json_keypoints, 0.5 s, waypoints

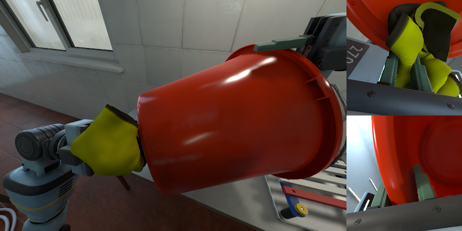R 436 -176 552, 16 98 -14, -1 -14 -99, 31. L 315 95 401, -17 -98 4, 45 -5 89, 20. Base. Head 0 40. Camera 179 0 615, 77 0 -64, 0 -100 0
{"right": {"points": [416.7, -293.2, 568.6, 436.1, -172.4, 577.0, 435.6, -179.5, 526.8]}, "left": {"points": [335.0, 213.5, 397.0, 323.8, 94.4, 419.1, 305.6, 96.2, 383.6]}, "base": [0.0, 0.0, 0.000], "head": [0.001, 0.697]}

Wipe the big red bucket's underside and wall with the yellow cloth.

{"right": {"points": [413.4, -285.4, 563.4, 431.6, -166.4, 560.8, 431.3, -168.4, 540.9]}, "left": {"points": [372.7, 213.0, 452.5, 364.7, 93.2, 467.5, 341.1, 96.3, 447.8]}, "base": [0.0, -0.2, 0.000]}
